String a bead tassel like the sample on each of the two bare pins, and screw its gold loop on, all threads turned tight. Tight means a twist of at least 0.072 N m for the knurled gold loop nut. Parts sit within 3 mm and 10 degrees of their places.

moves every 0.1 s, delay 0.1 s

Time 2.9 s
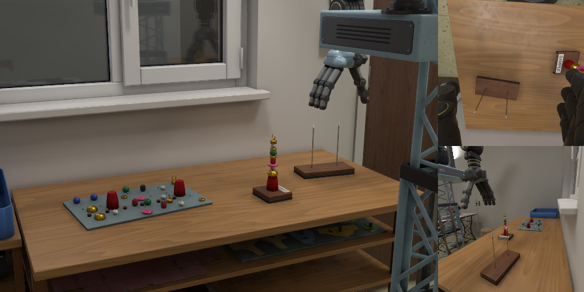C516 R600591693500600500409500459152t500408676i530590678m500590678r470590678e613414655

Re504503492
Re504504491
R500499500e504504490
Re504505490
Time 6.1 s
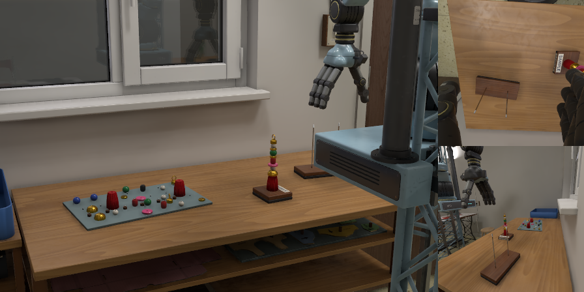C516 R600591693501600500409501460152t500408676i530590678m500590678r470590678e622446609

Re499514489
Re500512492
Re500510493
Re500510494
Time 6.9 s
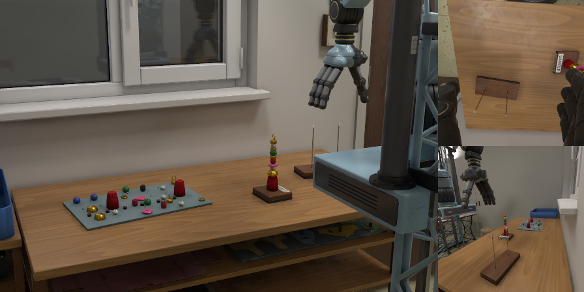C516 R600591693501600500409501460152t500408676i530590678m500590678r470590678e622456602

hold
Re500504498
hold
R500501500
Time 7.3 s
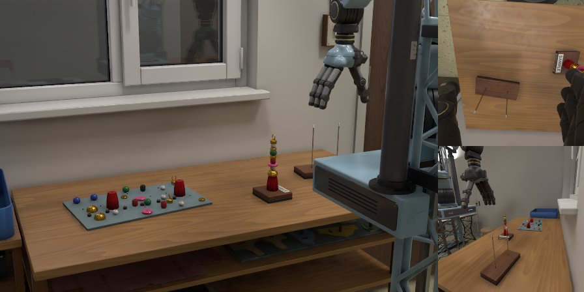C516 R600591693501600500408501460152t500408676i530590678m500590678r470590678e622458600

hold
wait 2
R500500500
Ri500504499r500504499
Ri500514494r500514494
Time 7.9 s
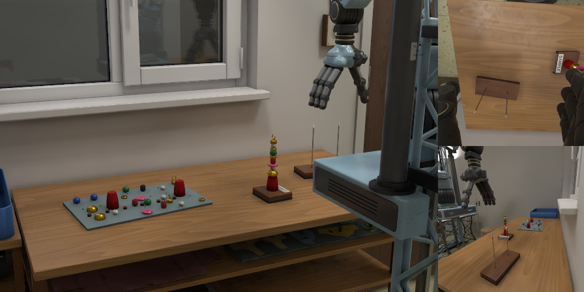C516 R600591693501600500408501460152t500408676i530590678m500590678r470590678e622458600

Ri500522488r500522488
Ri500520488r500521487
Ri500516489r500516489
Ri500514489r500515489
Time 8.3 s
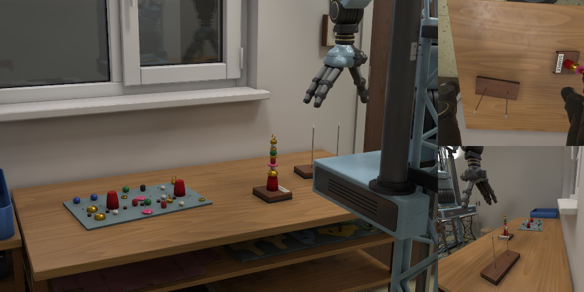C516 R600591693501600500408501460152t500407676i530612667m500590678r470612667e622458600

Ri500511491
Ri500507494
Rt500501500
R498495499t500504500m500496500
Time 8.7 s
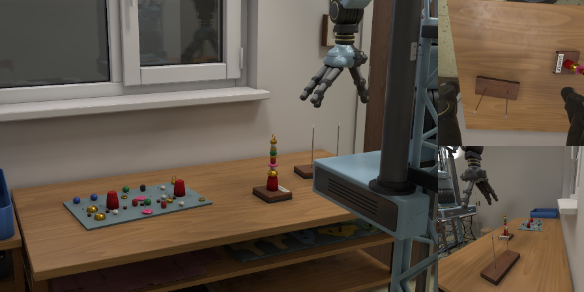C516 R600591693501600500408501460152t500407676i530624657m500590678r470624658e622458600

R494489499500500501500t500507500m500493500
R483487497t500510500m500490500
R471491494t500511500m500490500
R459497492t500510499m500490499
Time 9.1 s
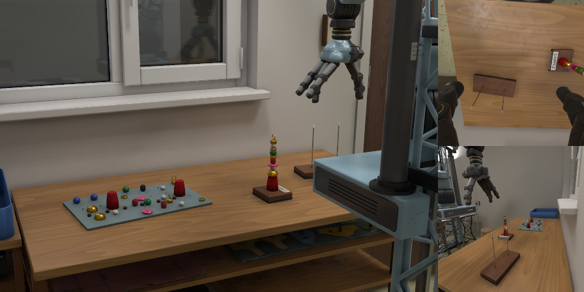C516 R594587692500600500408500460141t500416676i530625657m500581679r470624657e621457598

R453502491500501500500t500508499m500490499
R450505491t500506500m500490500
R449507491500501500500t500506500m500489500
R449509491t500507500m500489500
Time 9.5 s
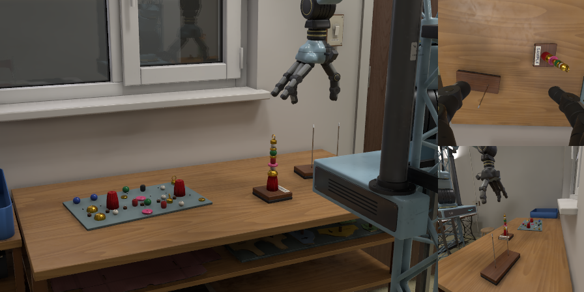C516 R574588689500600500408500461119t500426676i530625657m500568678r470624657e616458599

R449509491500501501500t500508500m500488500
R450509491500502501500t500508500m500489500
R450509490t500508500m500488500
R449508490t500508500m500488500
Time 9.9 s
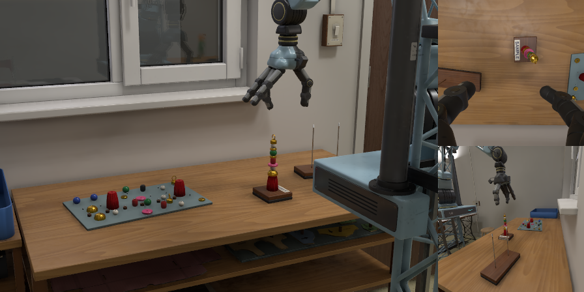C516 R551592685500600500407500463097t500434676i530625657m500554678r470624657e609460605

R450508490500501500500t500509500m500488500
R450509491t500509500m500489500
R449509491500501501500t500510500m500489500
R449508491500501501500t500509500m500489500
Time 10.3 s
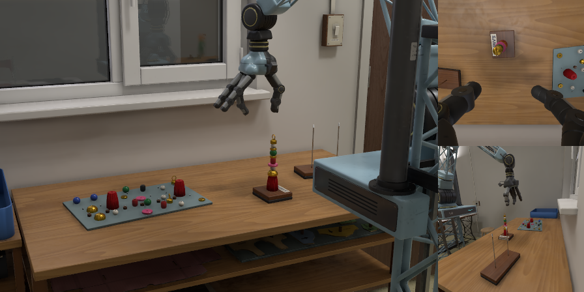C516 R529596681501600500407501464074t500443676i530625657m500540678r470624657e599464611

R450508490500501501500t500509500m500495500
R450509490500501501500t500510500m500495500
R450509491t500511500
R450509491500501501500t500512500
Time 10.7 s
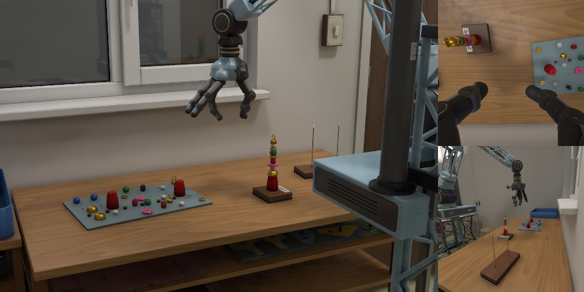C516 R507599677500600500406500466055t500454676i530625657m500532678r470624657e587470617

R450509490t500512499
R450509490500501500500t500504499i500499501m500493499r500499501
R451510491t500501500i500500501m500499500r500500499
R456513492501501501500t500503500m500501500
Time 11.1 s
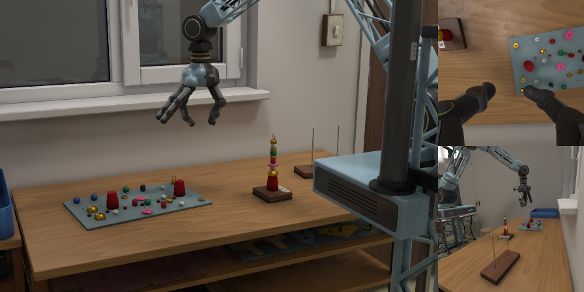C516 R484603673501600499405500468041t500464676i530625657m500528678r470624658e573479622

R464514493r500501499
R476514496500501501500
R488515498i500501499
R496510500
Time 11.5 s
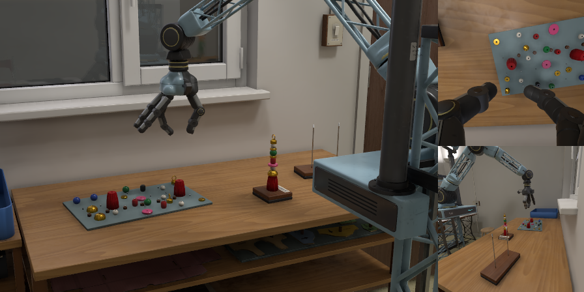C516 R470610671501600500405500469041t500466676i530624658m500530678r470625656e561487624

hold
hold
hold
R501508500
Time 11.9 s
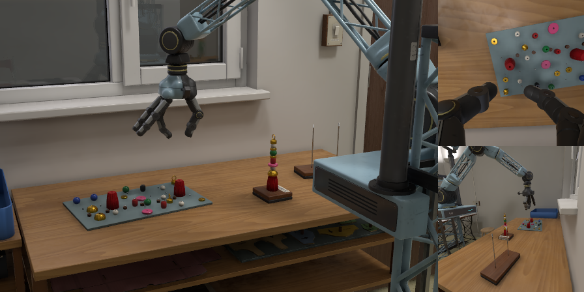C516 R470611671500600500405500469040t500467676i530623658m500530678r470625657e560488625

R501519501
R500531502
R500538502
R500541502
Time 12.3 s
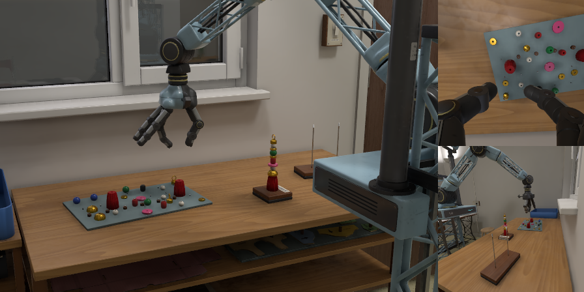C516 R470621671500600500405500469040t500467676i530623658m500530678r470625657e558491627

R501539502
R501530502
R501520501
R500509500
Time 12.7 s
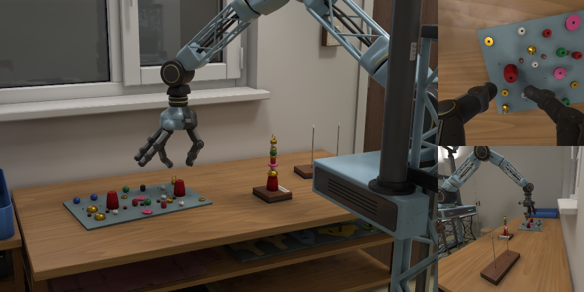C516 R470636672500600500405500469040t500467676i530623658m500530678r470625657e554499631

hold
hold
hold
R500508501
R500517501
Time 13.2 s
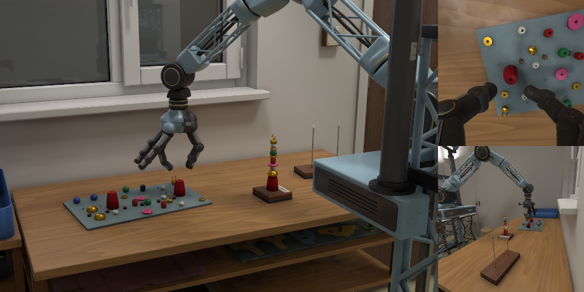C516 R470638672500600500405500469040t500467676i530623658m500530678r470625657e553500632

R500524500
R500525500501501500500
R500521500
R499514499
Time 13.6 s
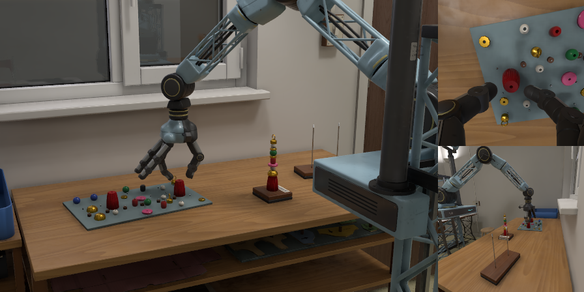C516 R470647673500600500405500469040t500467676i530623658m500530678r470625657e550505634

R500507499
hold
hold
hold
hold
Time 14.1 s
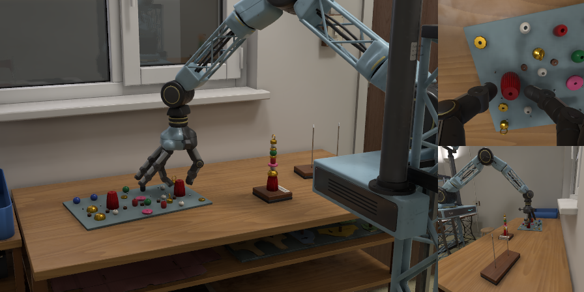C516 R469651672500600501405500470040t500467676i530623658m500530678r470625657e548507634

Rt500502500m500499500
Rt500505500m500495500
hold
Rt500505500m500495500
Rt500505500m500495500
Rt500505500m500495500
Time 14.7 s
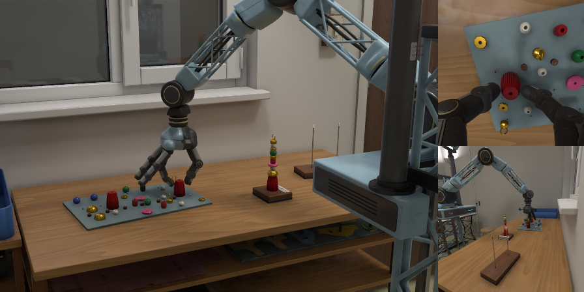C516 R469651672500600501405500470030t500472676i530623658m500525678r470625657e548507634

Rt500505500m500495500
Rt500502500m500499500
Rt500503499i500500499m500495498r500499501
Rt500506498i500497503m500489496r500493506
Rt500509497i500493506m500485495
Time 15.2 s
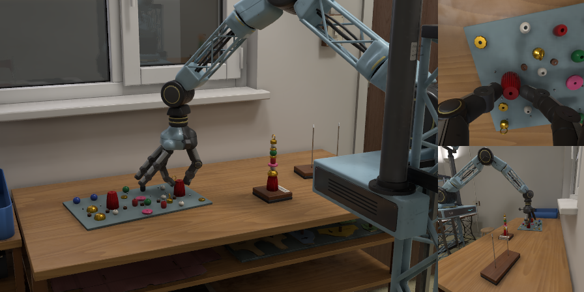C516 R469651672500600501405500470024t500475676i530623659m500523678r470625657e548507634

Ri500492506r500492506
Rt500510496i500491507m500486495r500492506
Ri500493505r500492506
Rt500510497i500493505r500492505
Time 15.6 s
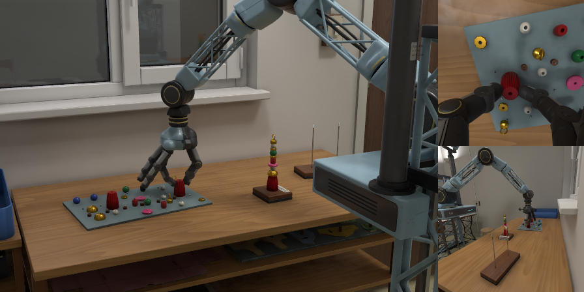C516 R469651672500600501405500470022t500476676i530614666m500521678r470616664e548507634

R501499500i500496503r500492505
R501494500i500497502r500492505
R500487501i500499500r500492505
R501478501r500492505
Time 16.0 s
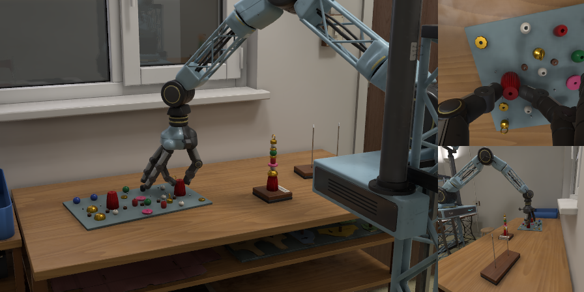C516 R470650672500600501405500470022t500476676i530608670m500521678r470606671e549506634

R504472501499501500500
R512470506499503500500
R523472513500506500500
R534474520500507500500
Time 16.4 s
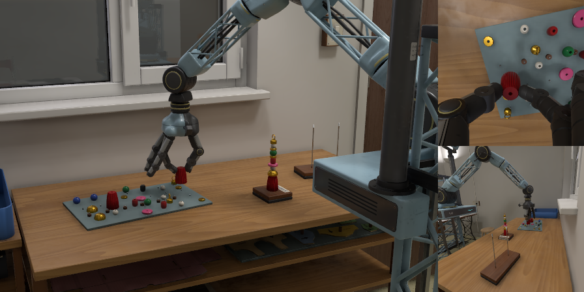C516 R472639674500600500404500471022t500476676i530602674m500521678r470598675e554500632

R542477523500508500500
R545480525500508500500
R545482525499508499500
R545483525499508499500
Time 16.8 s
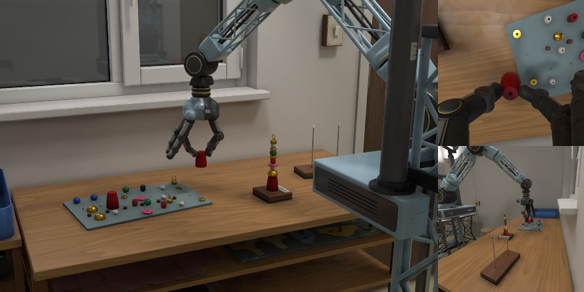C516 R489629683499600501401499483022t500476676i530602674m500521678r470598676e566490632

R546484526500508500500
R546483525500508500500
R546483525500508499500
R546484525500508499500
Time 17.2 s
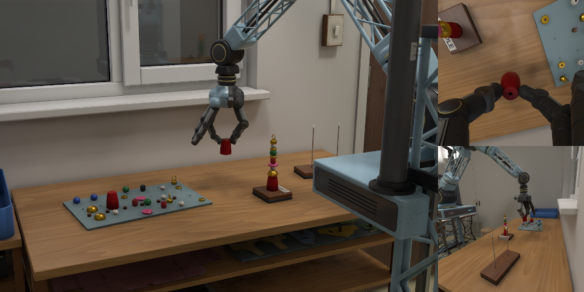C516 R509621694499600501400499495022t500476676i530602674m500521678r470598676e579483632

R546483526500508499500
R546483526499508500500
R545483526500508500500
R545484525500508499500
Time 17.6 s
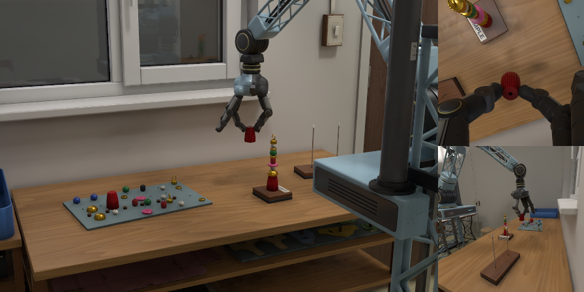C516 R530614705499600500400499507022t500476676i530602674m500521678r470598676e590479631

R545483525500508499500
R546483526500508500500
R546484525500508500500
R546484525500508500500
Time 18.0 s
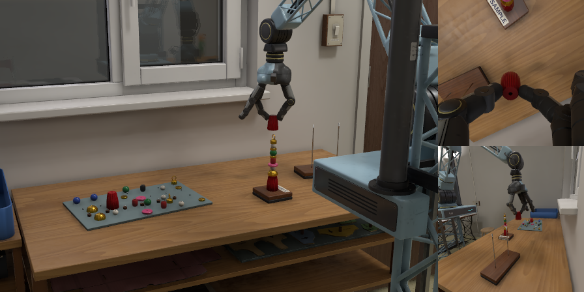C516 R550607716500600500402500520022t500476676i530602674m500521678r470598676e599476631

R545483526500507500500
R546483525500507499500
R545485524500508499500
R540489522500507500500
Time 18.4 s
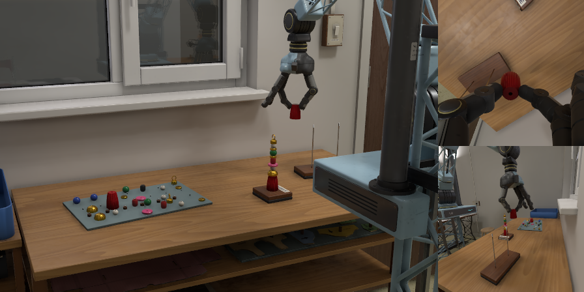C516 R570599727500600500405500531022t500476676i530602674m500521678r470598676e607476632

R535493520500506500500
R524500514500504500500
R513506507500503499500
R506505503
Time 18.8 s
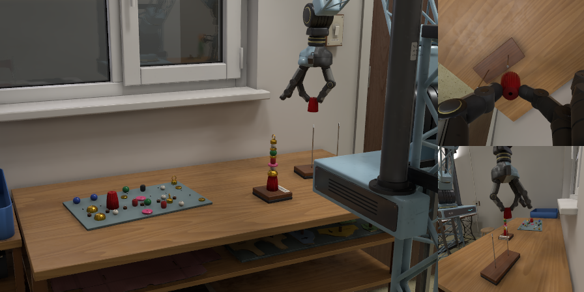C516 R585596735499600500408499539022t500476676i530602674m500521678r470598676e612477635

hold
hold
hold
R498503497
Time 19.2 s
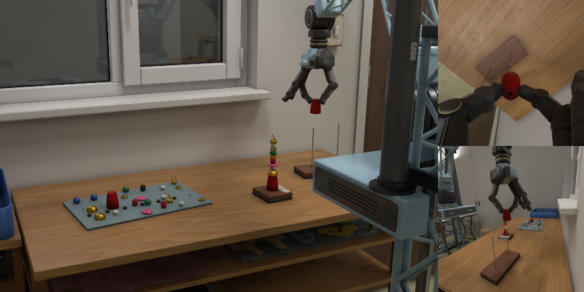C516 R587597736500600500409500541022t500476676i530602674m500521678r470598676e612478635

R498507494
R497510491
R497512491
R497514493
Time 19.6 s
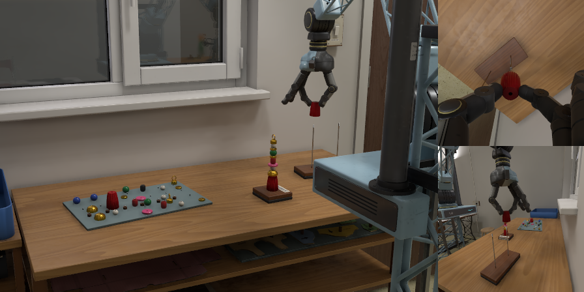C516 R586600733500600500409500541022t500476676i530602674m500521678r470598676e612478635

R498514495
R499512498
R500509499
R500507500
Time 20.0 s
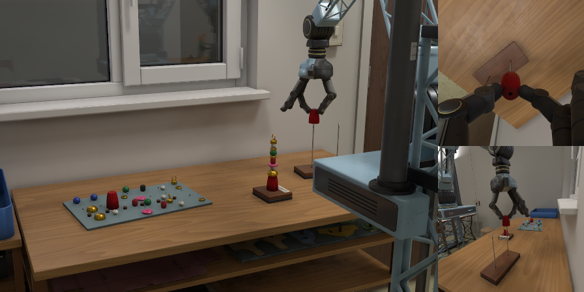C516 R585606731500600500409500541022t500476676i530602674m500521678r470598676e611478636

R500505501
R500504501
R500504500
hold
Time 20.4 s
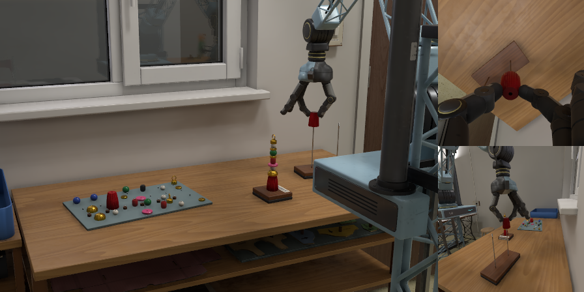C516 R585609732500600500409500540022t500476676i530602674m500521678r470598676e611479637

hold
hold
R500508500
R500518500
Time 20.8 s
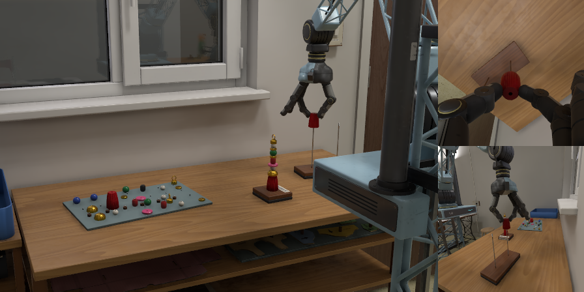C516 R585609732500600500409500540022t500476676i530602674m500521678r470598676e611480637

R500530500
R500538500
R500546500
R500550501
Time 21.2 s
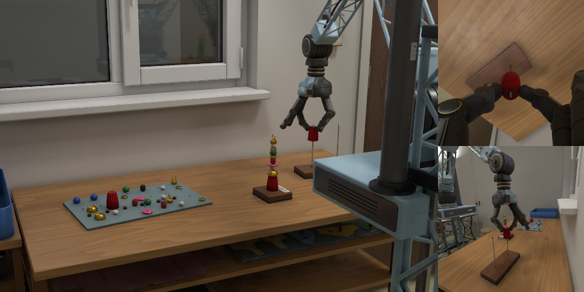C516 R585624731500600500409500540022t500476676i530602674m500521678r470598676e610484642

R501546500
R501539500t500507498i500505497m500490497
R501528500t500503499i500502499m500496499
R500519501t500499500i500501500m500501500
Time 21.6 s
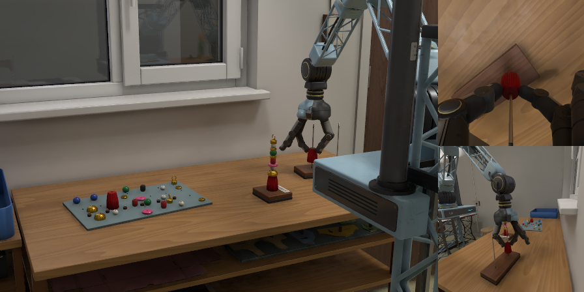C516 R585643731500600500409500540022t500476676i530602674m500521678r470598676e609493651

R500509500i500499500
Rt500499500
Rt500499500m500500499
Rt500496500i500505497m500503500r500505497
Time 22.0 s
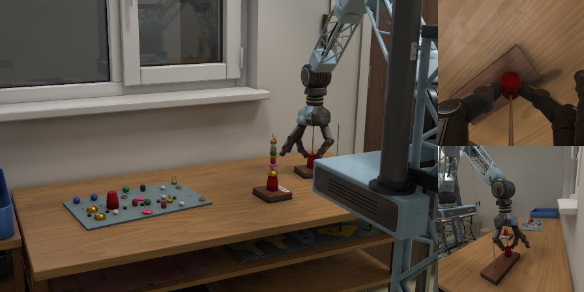C516 R585646731500600500409500540025t500475676i530601674m500523678r470598676e608496653

Rt500495500m500504500
Rt500496500i500505497r500505497
R500498500t500498500i500510493r500513492
R500491500i500514490r500516489
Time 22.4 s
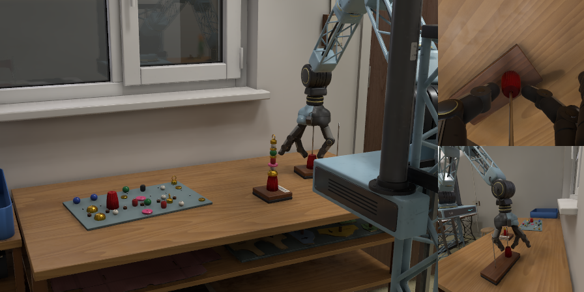C516 R585646732500600500409500540033t500470676i530606671m500527678r470603673e608496653

R500482500i500514490r500515489
R500470500i500511492r500512491
R500460500i500506495r500508494
R500453500
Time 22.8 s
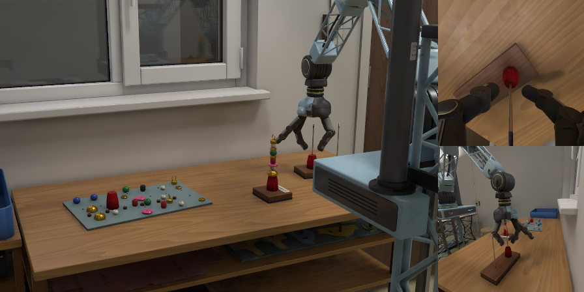C516 R585636732500600500409500540034t500470676i530621660m500527678r470622660e609492650

R500450500t500499500i500502498m500502500
R500454500t500497500i500501499m500504500r500501499
R499461499
R493471496i500503497m500502500
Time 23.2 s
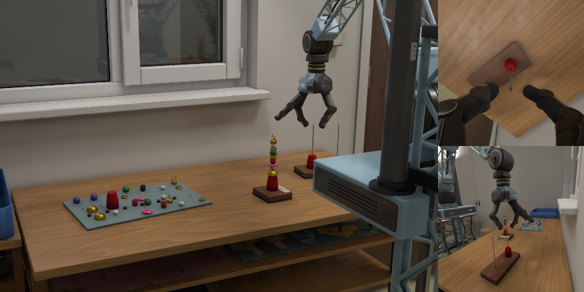C516 R585616731500600501409500540037t500469676i530623659m500529678r470623658e611483640

R485480492
R473488486500501500500
R464495481
R457501477
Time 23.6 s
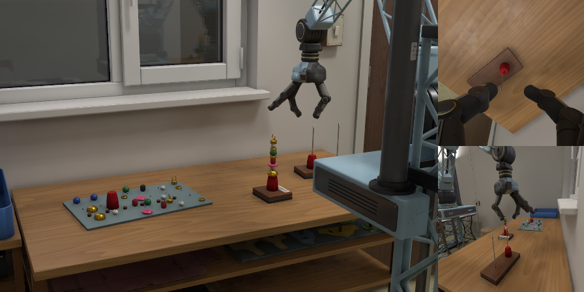C516 R576608727500600501409500541040t500467676i530622659m500530678r470623658e609478635

R455505476499501500500
R454507475
R454507475500501500500
R453507475
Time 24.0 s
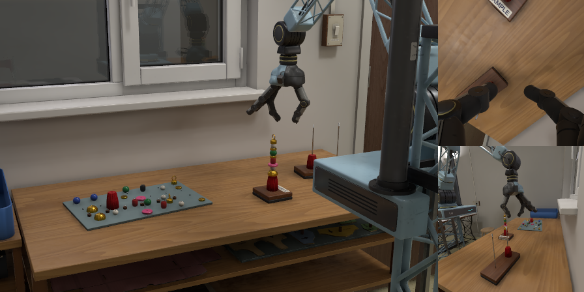C516 R556610717500600500409500542040t500467676i530622659m500530678r470623658e600476631

R454508475
R454508475500501500500
R454508475
R453508475500501501500
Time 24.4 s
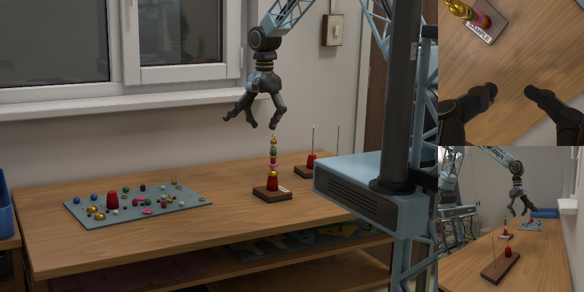C516 R536613706501600501410500544040t500467676i530622659m500530678r470623658e590477628

R454508475
R454507475
R454507475500501500500
R454507475
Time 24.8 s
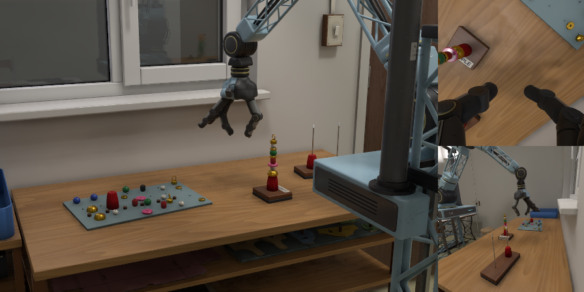C516 R515617695500600501410500545040t500467676i530622659m500530678r470623658e579479626

R454508475
R454507475e478511497
R454508475499501501500
R454507475
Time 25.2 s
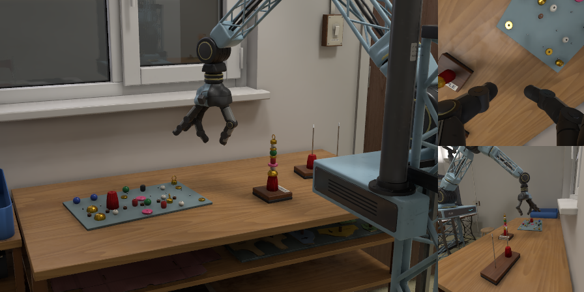C516 R495620684500600500411500545040t500467676i530622659m500530678r470623658e568483624

R454507475500501500500
R454508475
R454508475
R454508475500501501500
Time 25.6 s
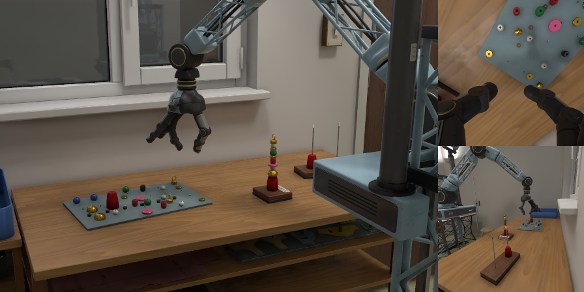C516 R474624673501600500412501547040t500467676i530622659m500530678r470623658e556490622

R454507475
R454507475
R454508475
R455508475500501501500
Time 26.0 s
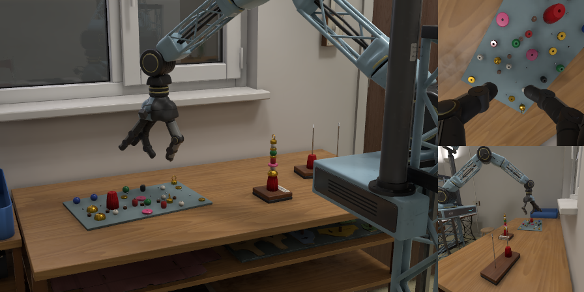C516 R454627663500600500412500548040t500467676i530622659m500530678r470623658e543497618

R454508475
R454508475500501500500
R456510476
R462513479501501501500
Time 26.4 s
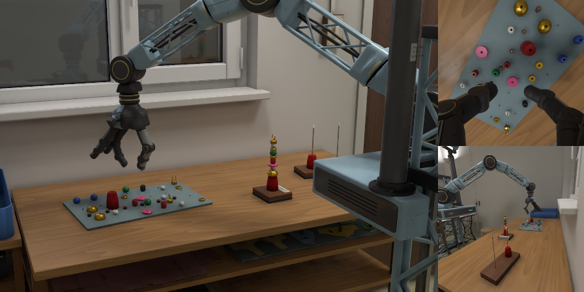C516 R433631652501600500413501549040t500467676i530622659m500530678r470623658e530509614

R470514484
R481514490
R491514496
R498507500
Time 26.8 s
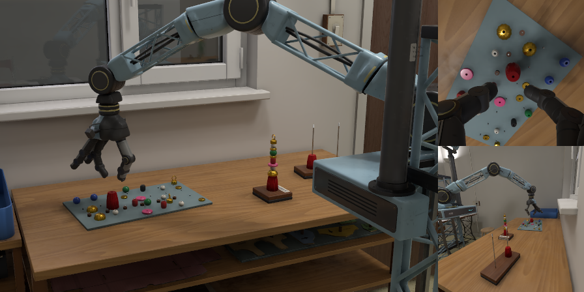C516 R422637646500600500413500550040t500467676i530622659m500530678r470623658e520519609

R500502500
hold
hold
R500507500
